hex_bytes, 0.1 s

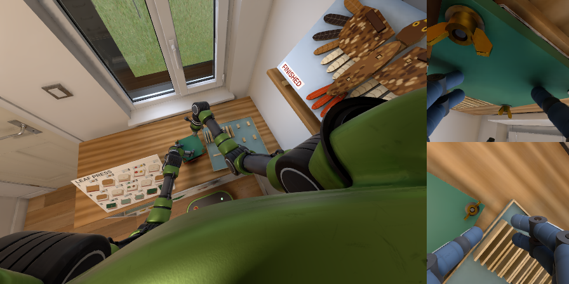R -104 836 501, -3 94 34, 43 -29 85, 31, tips 0 -26 145, 12 23 146, -12 23 147. L -180 902 380, 40 77 49, -83 8 55, 74, tips 0 46 145, 12 -45 146, -12 -45 147. Base. Head -20 64. Camera 1771, 0 90 43, 100 0 0

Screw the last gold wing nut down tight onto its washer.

80080780381986E670C28800800800800819806800819805800800800800800800545800800800800800800800800800800800800800800
